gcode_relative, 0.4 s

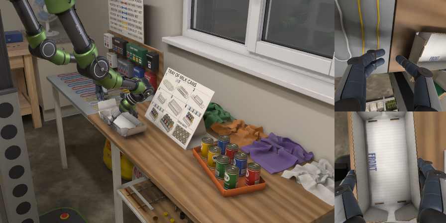R 469 -36 838, 8 47 -88, 99 -11 4, 126, tips 0 -82 140, 12 63 149, -12 66 149. L 493 208 866, -3 -22 -98, -10 -97 22, 23, tips 0 21 145, 12 -20 146, -12 -20 147. Base. Camera -440 -1438 1638, 59 69 -41, 76 -65 1

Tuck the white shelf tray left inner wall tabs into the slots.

T1 G91 G1 X0.0 Y0.0 Z0.0 A0.0 B0.0 C0.0 S113.7
T1 M100 (index) 0.0 -1.4 0.4
T2 G91 G1 X-1.7 Y-4.8 Z1.3 A-0.2 B-0.1 C0.2 S24.1
